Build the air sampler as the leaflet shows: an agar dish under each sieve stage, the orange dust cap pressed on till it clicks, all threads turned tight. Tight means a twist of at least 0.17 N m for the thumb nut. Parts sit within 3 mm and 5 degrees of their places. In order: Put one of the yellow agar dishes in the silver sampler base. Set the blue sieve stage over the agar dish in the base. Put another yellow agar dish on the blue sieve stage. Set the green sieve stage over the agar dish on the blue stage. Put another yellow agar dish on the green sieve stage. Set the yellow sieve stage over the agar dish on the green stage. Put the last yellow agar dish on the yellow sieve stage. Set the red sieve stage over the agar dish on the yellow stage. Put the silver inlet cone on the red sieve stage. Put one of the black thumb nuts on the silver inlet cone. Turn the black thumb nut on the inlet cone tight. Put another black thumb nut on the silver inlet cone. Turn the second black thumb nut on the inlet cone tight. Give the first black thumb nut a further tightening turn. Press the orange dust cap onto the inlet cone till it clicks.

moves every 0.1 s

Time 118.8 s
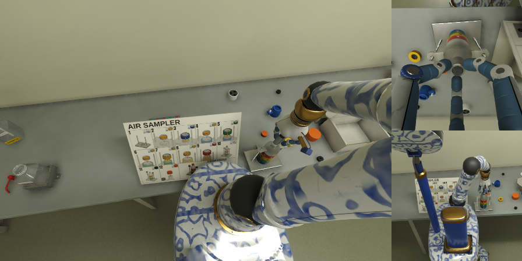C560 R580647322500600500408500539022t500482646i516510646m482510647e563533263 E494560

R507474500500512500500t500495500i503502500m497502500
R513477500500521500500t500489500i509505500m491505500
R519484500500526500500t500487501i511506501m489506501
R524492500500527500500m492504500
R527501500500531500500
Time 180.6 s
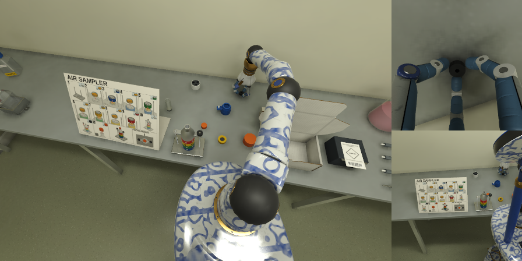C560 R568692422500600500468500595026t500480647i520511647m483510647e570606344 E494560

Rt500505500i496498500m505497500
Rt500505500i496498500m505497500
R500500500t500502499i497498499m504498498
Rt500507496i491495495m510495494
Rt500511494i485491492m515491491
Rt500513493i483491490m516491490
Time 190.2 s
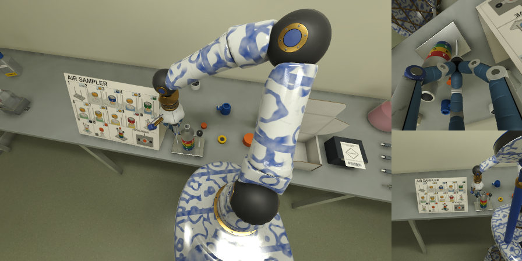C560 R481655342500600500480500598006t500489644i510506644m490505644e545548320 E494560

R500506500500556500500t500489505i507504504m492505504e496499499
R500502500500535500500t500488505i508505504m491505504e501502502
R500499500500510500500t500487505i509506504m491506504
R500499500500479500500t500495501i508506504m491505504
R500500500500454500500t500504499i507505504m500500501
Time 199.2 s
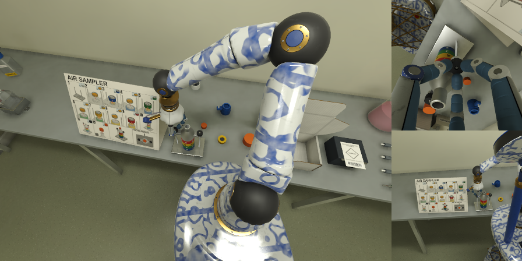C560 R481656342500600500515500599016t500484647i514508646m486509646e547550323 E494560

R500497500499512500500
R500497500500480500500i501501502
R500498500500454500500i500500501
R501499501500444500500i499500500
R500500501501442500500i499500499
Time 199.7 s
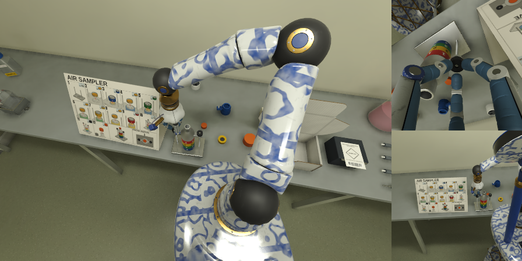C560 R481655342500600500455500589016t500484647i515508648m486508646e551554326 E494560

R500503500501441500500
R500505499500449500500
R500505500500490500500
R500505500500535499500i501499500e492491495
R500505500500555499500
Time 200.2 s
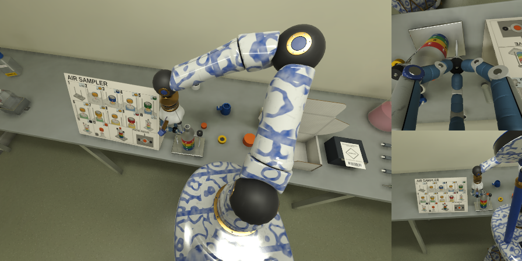C560 R481656342500600500439500579016t500484647i514508646m486509646e554559330 E494560

R500504500499559500500t500499500
R501504500499560500500
R500504500500556500500
R500500500500536500500
R500496500500511500500i500500501
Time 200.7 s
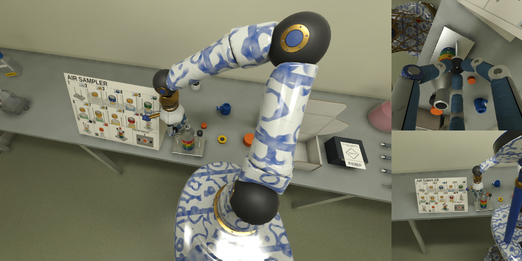C560 R481656342500600500520500598017t500484646i514508646m486509646e547550322 E494560

R500496500500480500500
R500498500500455500500
R501500501500444500500
R500500501500441500500t500501500
R500502500500442500500
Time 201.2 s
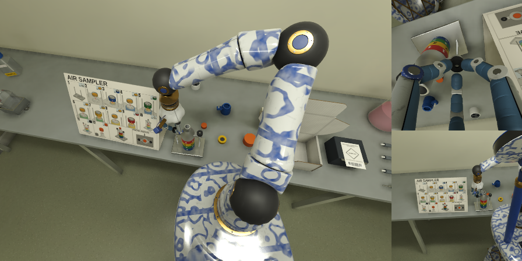C560 R481655342500600500436500577016t500484646i514508647m486508646e553557328 E494560

R500504500500449500500
R500505500500490500500e502507505
R500505499500534500500e493491494
R500505500500555500500e487482488
R501505500500560500500e485480486
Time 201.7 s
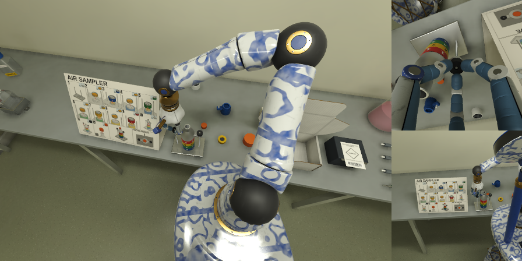C560 R481656342499600500458500591016t500484646i513508646m486508646e553558329 E494560

R501504500500561499500
R500504500499556499500
R500500500500537500500
R501496500500511500500
R500497500500480500500
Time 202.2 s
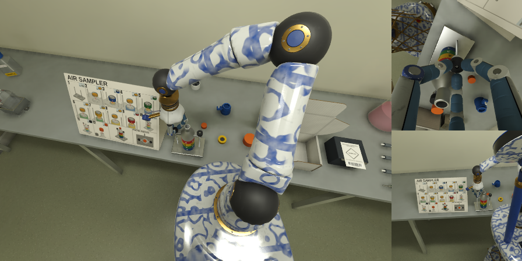C560 R481655342500600500515500599016t500484646i514508647m486508646e547550322 E494560

R500499500500454500500
R500500500500444500500
R500500500500441500500
R500502500500441500500
R500504500500450500500
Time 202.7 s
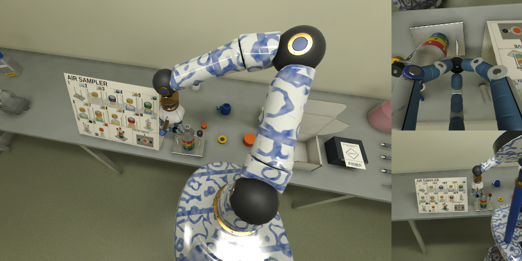C560 R481656342500600500422500562016t500484646i514508647m486508646e554560330 E494560

R500505500500490500500
R500505500500534500500e493491494
R500504500500554500500e489484489
R500504500500559500500
R500504500500561500500
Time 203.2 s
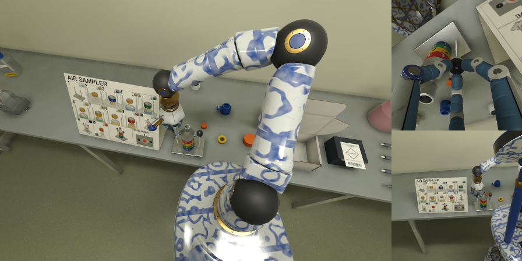C560 R481656342500600500478500598016t500484646i514508647m486508646e551556327 E494560

R500503500499557500500
R500500500499537500500i499500500
R500496501500511500500
R500496500500480500500
R501498500500454500500
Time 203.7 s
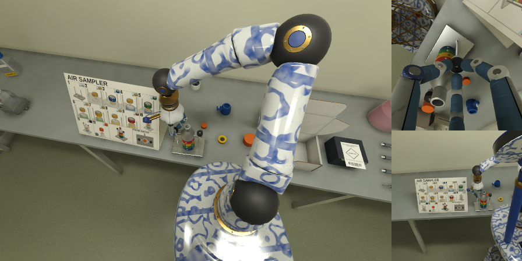C560 R481655342500600500497500600016t500484646i514508647m486508646e549551323 E494560

R501500501500444500500
R500501500500442500500
R499502500501441500500
R500504500501449500500e510522515
R500505500500490500500
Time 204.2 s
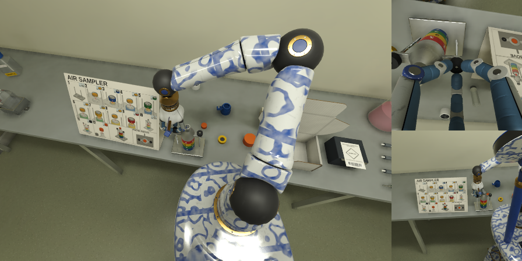C560 R481656342500600500416500555015t500484646i512509646m486508646e556562332 E494560

R501505500499534500500i501500500
R501505500499555499500i501500501
R501505500500559499500t500499500
R501504500500560500500
R501504500500557500500i502500502
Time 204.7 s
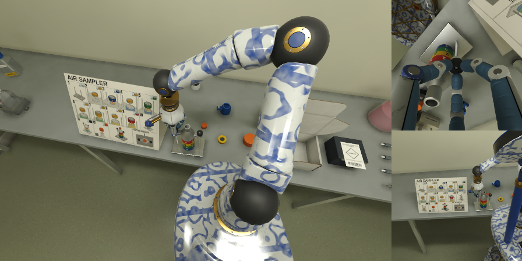C560 R481656342500600500500500600016t500484646i513508645m486508646e550553325 E494560

R500500500500536500500t500500501e492490491
R500497500500516500500
R501497500i502501502
Ri500501500
Ri499500499
hold
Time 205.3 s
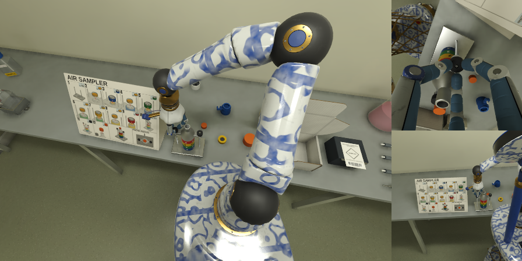C560 R481655342500600500523500597017t500484647i515508647m486508647e548550322 E494560

R500500500500496500500
R500500500500476500500
R500500500500453500500
R500500500500444500500
R500500500500441500500
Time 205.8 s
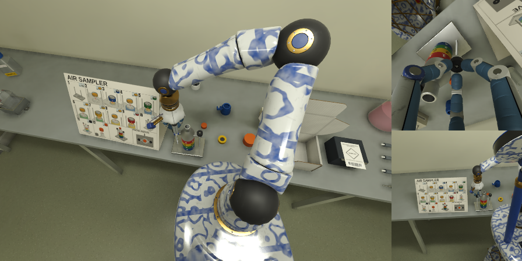C560 R481655342500600500465500594016t500484647i514508646m486508646e552556327 E494560

R500502500500441499500
R500504500500449499500
R500505500500490500500e502507505
R500505500500534500500t500500499e494491495
R501505500500554500500e488482488
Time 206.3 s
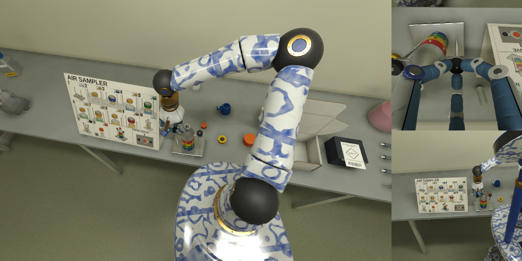C560 R481656342500600500431500572016t500484647i514508646m486508646e554561331 E494560

R500505500500560500500i500501501e486480486
R501504500500561500500
R501503500499557500500i501501502
R500500500499537500500
R500496500500511499500i501501502
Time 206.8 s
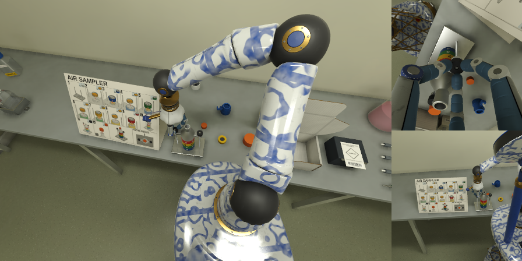C560 R481656342500600500519500598016t500484646i514507646m486509647e548551324 E494560

R500497500500479500500t500501501
R500498500500455500500
R501500500500444500500i499500499
R500500500500442500500
R500502500500442500500
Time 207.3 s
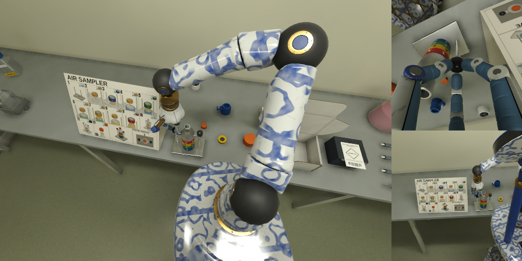C560 R481655342500600500445500584016t500484647i514508647m486508646e554559329 E494560

R500504500500449500500
R500505500500490500500e502508506
R500505500500534500500t500499499e493492495
R500505500500555500500e488482488
R500505500500560500500e486479486
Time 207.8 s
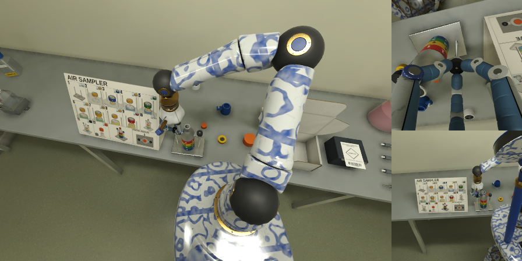C560 R481656342500600500448500585016t500484646i514508646m486508646e554559330 E494560

R501504500500561500500i501500501e484480485
R501503500499556500500e485482485
R500500500499537500500i500501502
R500496500500511500500
R500496500500480500500t500501501m499499501
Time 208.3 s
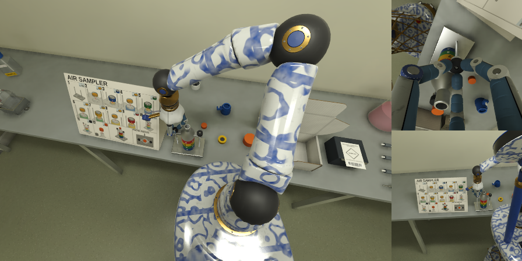C560 R481655342500600500520500598017t500483646i514508647m486508646e549551323 E494560

R501498500500454500500m500499500
R500500500500444500500i500500499
R500501500500442500500
R500502500500441500500e512525517
R500504500500449500500
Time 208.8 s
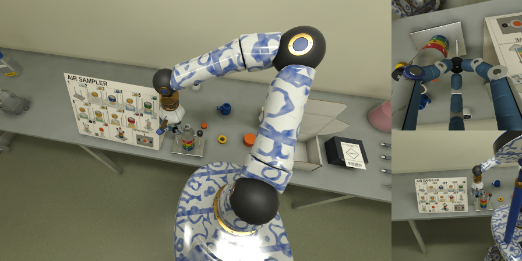C560 R481655342500600500428500569016t500484647i514508647m486508647e556562331 E494560

R500505500500490500500
R500505500500534500500m500501500
R500505500500555499500e488482489
R500505500500560499500t500500499e486481488
R500505500500560500500
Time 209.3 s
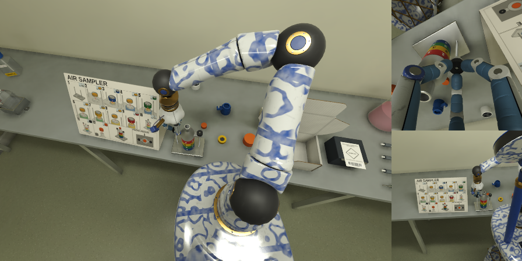C560 R481656342500600500468500595016t500484647i514508645m486508646e552557329 E494560

R500504500500556500500i501500502
R500500500500537500500
R500496500500512500500
R501497500500480500500
R501499500500454500500
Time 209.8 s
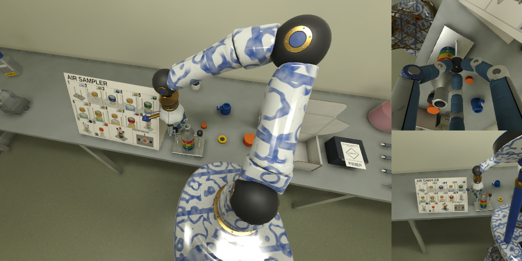C560 R481655342500600500506500600017t500484646i515508647m486509647e550553325 E494560

R500500500500444500500
R500500501500441500500i499500499
R500502500500441500500e512525518
R500504500500450500500
R500505500500491500500t500500501
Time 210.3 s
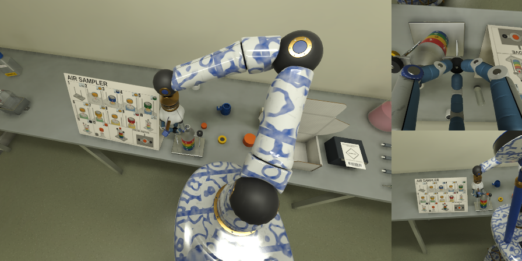C560 R481656342500600500417500555016t500484646i513508646m486509647e557565333 E494560

R500505500500534499500
R500505500500555499500e488483489
R501505500500560500500i501500502m500499500
R501505500499560500500
R501504500499557500500i502501502
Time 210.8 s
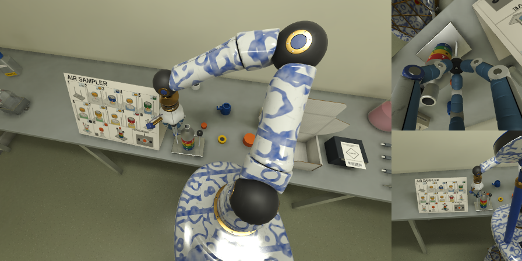C560 R481656342500600500489500599016t500484647i513508645m486509647e551556327 E494560

R501500500500538499500
R501497500500512499500i503501503m501499500
R500497500500480500500
R500498500500454500500i500500501
R500499500500443500500i498499499
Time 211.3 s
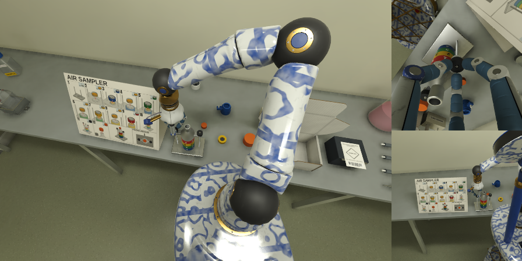C560 R481655342500600500486500599017t500484647i516509648m486508647e552555326 E494560

R500501500500442500500e514524518
R500503500500441500500
R500504501500449500500
R500505500500490500500
R501506499500534500500i501499500e493490495
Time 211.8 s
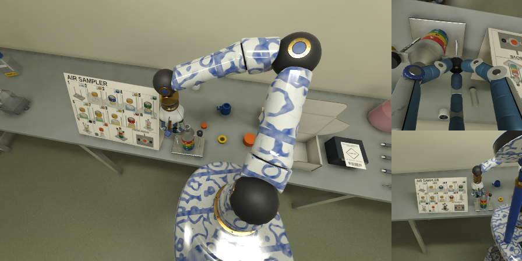C560 R481656342500600500419500559015t500484647i513508646m487508647e556565333 E494560

R501505500500555499500t500500499e489482490
R501505500500559499500e486480487
R500505500500560500500m499500500
R501504499499557500500i501500501
R501500500499537500500
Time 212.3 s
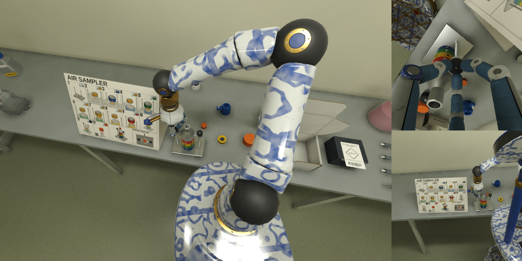C560 R481656342500600500510500600016t500484646i513508646m486509646e550554326 E494560

R500496500500515500500
R500497500500505500500m499499500
Rm500499500
R500499500
Ri499500500
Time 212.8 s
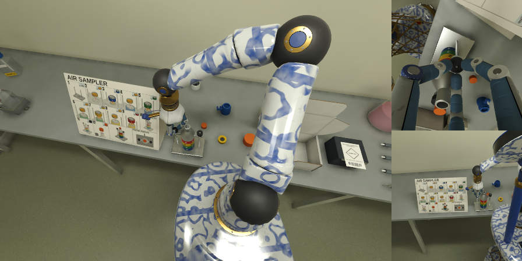C560 R481655342500600500523500597017t500484646i515508647m486508646e550552324 E494560

hold
hold
R500500500500475500500
R500500500500450500500
R501501501500442500500
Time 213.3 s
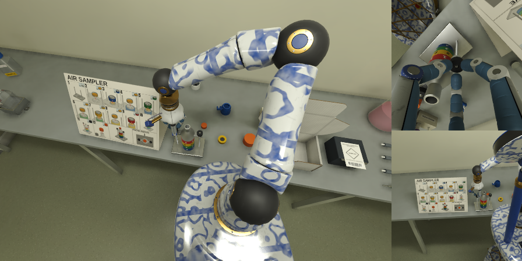C560 R481655342500600500476500597016t500484646i514508647m486508646e552556327 E494560

R500501500500441500500
R500502499501441500500e511524516
R500504500501449500500
R500505500500491500500
R500505500499534499500
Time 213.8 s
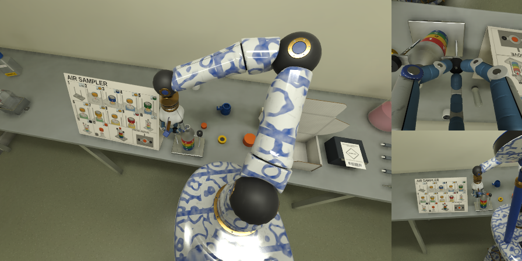C560 R481656342500600500424500565016t500484646i513507646m486508646e557565334 E494560

R501505500500555499500t500500501e489483490
R501505500500560500500i501501501m501500500
R501504500499560500500
R501504500499557500500
R501500500500537499500
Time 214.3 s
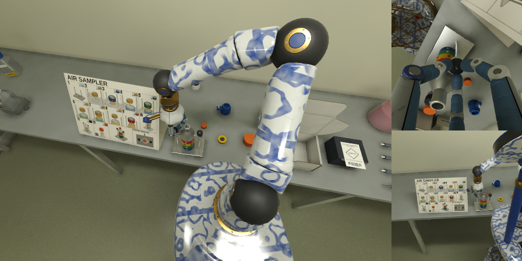C560 R481656342500600500516500599016t500484647i514507646m486508646e551554326 E494560

R501497500500511499500
R500497500500479500500i500502501
R500498500500454500500i500501501
R500500500500444500500i499500500
R500501500500442500500e514524517
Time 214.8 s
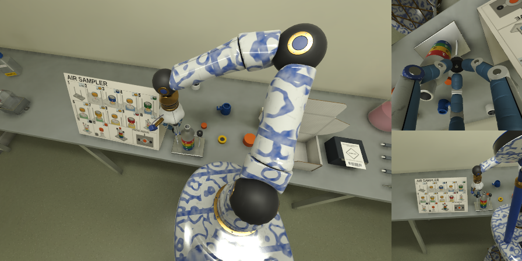C560 R481655342500600500455500589016t500484647i514509647m487508646e554558329 E494560

R500502500500442500500
R500504501500449500500
R500505500500490500500
R500505499500533500500i501499500e494490495
R501505500500554499500m499500500e490483490
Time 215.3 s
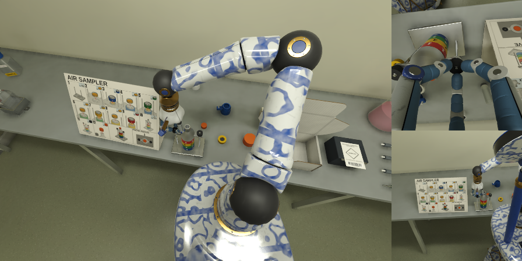C560 R481656342500600500439500579016t500484647i513509646m487509646e556564333 E494560

R501505500499560499500t500501499e487480488
R500505500500560500500i501499501e486480486
R500504500500556500500
R501500500500537500500m499499501
R500497500500511500500i502499502
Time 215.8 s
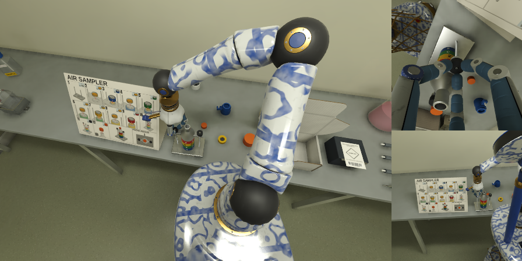C560 R481656342500600500520500598016t500484646i514508646m486508647e550554326 E494560

R500497500500480500500
R500498500500455500500
R500499500500444500500i499500499m501500499
R500500500500441500500
R500502500500442500500t500500501m501500500e511525517
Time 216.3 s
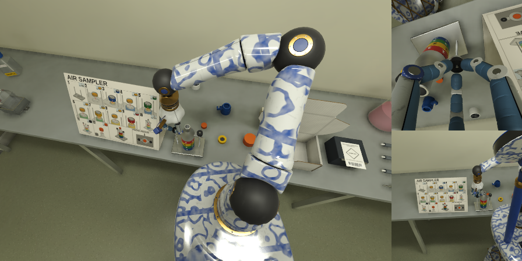C560 R481655342500600500436500577016t500484646i514507647m486508646e555561331 E494560

R500504500500450500500
R500505500500490500500i500501500
R500505500500534499500
R500505500500554499500e489482490
R500505500500559500500e489482488
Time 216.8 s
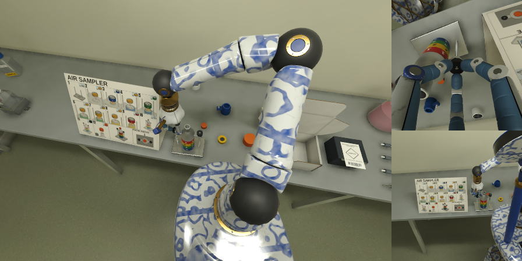C560 R481657342500600500457500590016t500484647i514507646m486508647e555562332 E494560

R501505500500561500500t500499500e488480486
R500504500500557500500
R500500500500536500500i500501502
R500496500500511500500
R501497500500480500500
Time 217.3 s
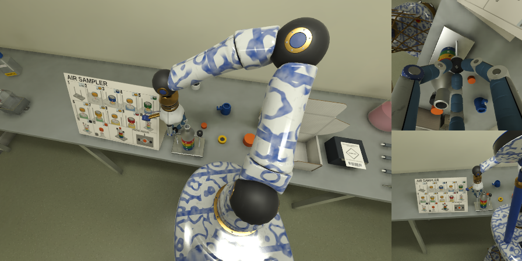C560 R481655342500600500515500599017t500484647i514508647m486508647e551554326 E494560

R501499500500455500500
R500500501500444500500i500500499
R499500501500441500500e512524517
R500502500500441500500
R500504500500449500500
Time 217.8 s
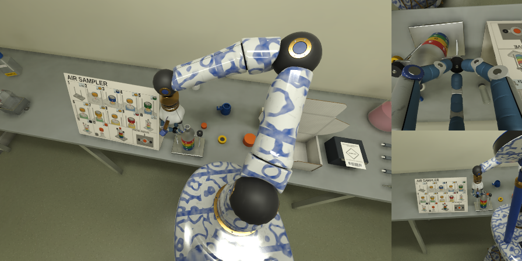C560 R481656342500600500421500562016t500484647i514509646m486508647e557565333 E494560

R500505499500491500500e500507505
R500505499500534499500t500501500e493491496
R500505500500555499500i501499501
R500505500500559500500
R501504500499560500500
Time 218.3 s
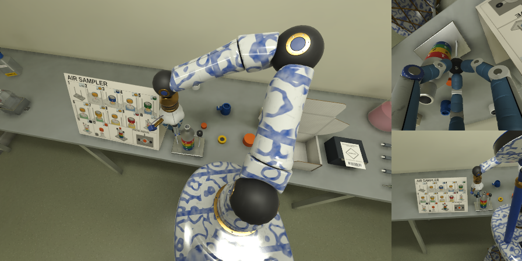C560 R481657342500600500479500598016t500483647i513508646m486509647e554560331 E494560

R501504500499556500500m500499499
R500500500500537500500t500501499i501499502
R500497500500511500500
R500497500500480500500e507509506
R500498500500454500500
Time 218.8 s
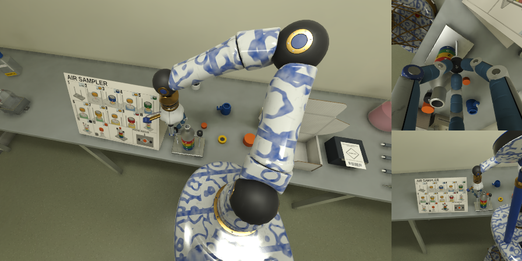C560 R481655342500600500497500600016t500484646i514507648m486508646e552556327 E494560

R501499500500444500500i500500499
R500500500500442500500
R500503500500441500500e509524516
R500505500500449500500t500500501i500501500
R500505500500490500500
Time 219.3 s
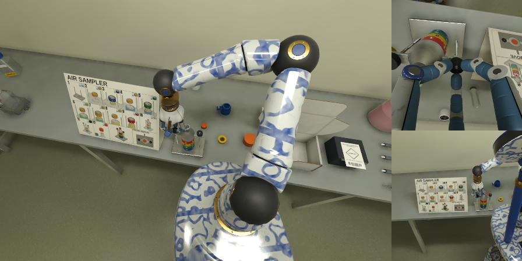C560 R481656342499600499416500555015t500484646i513508646m486507646e558568335 E494560

R500505499500534499500e493490495
R500505500500554499500m500501501e490483491
R501504500500560500500t500499500e489480488
R501504500500560500500
R500504500500556500500
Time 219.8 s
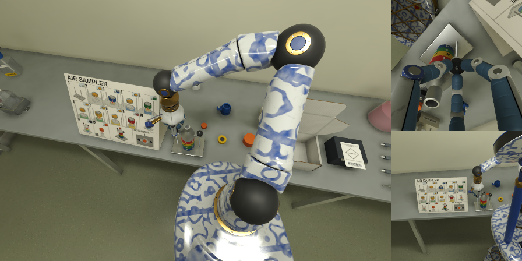C560 R481657342500600500500500600016t500484646i514507646m486509647e553559330 E494560

R500500500500537500500i500501501m500499500
R500496500500515500500
Ri500501501
R500498500
R500499500500501500500
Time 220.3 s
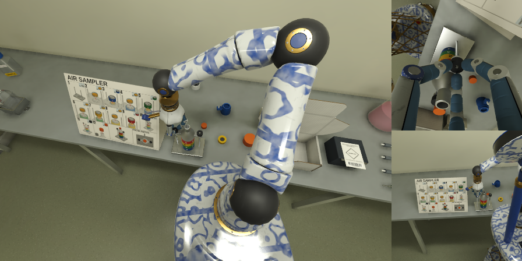C560 R481656342500600500523500597017t500484646i514508647m486508647e551555326 E494560

hold
R500500500500496500500
R501500500500475500500
R501500501500453500500
R501500501500444500500e513524516
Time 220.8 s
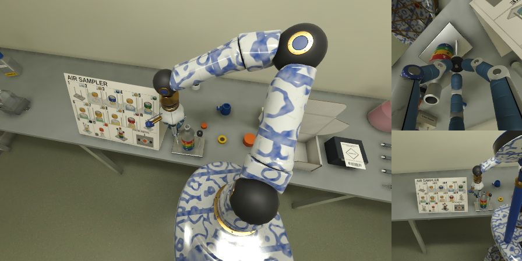C560 R481656342500600500475500597017t500484646i514508647m486508647e554558329 E494560

R500500500500441500500
R500502500500442500500
R500505500500450500500e506521513
R500505500500490499500e500507505
R500505499500534499500i500499500e493490495
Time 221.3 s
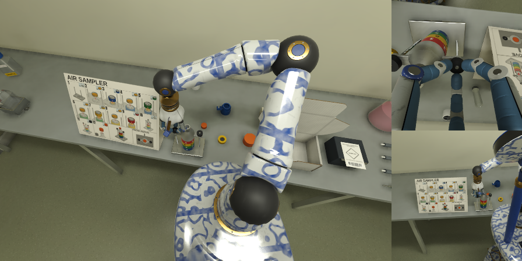C560 R481656342500600500424500565017t500484646i514508647m486508647e558568335 E494560

R500505499500555500500i500499500e490481490
R500504500500559500500e489479488
R500504500500560500500e487479487
R500503500499557500500t500501500
R500499500499537500500
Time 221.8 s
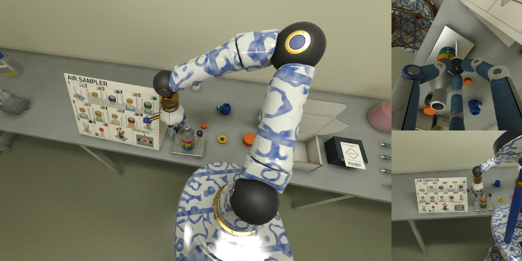C560 R481657342500600500516500599017t500484647i514508646m486509647e552557329 E494560

R500496500500511500500m501499500
R500497500500480500500
R501498500500454500500
R501499501500443500500
R500500500500441500500e511524515
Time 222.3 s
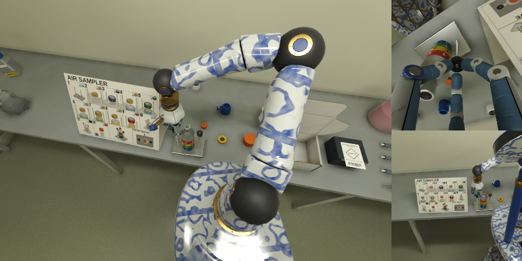C560 R481655342500600500455500589015t500484646i514508647m487508647e555561331 E494560

R500503500501441500500
R500505501501449500500
R500505500500490500500e500507505
R500506499499534500500e494492497
R500505499500555499500t500499500m499500500e490482491
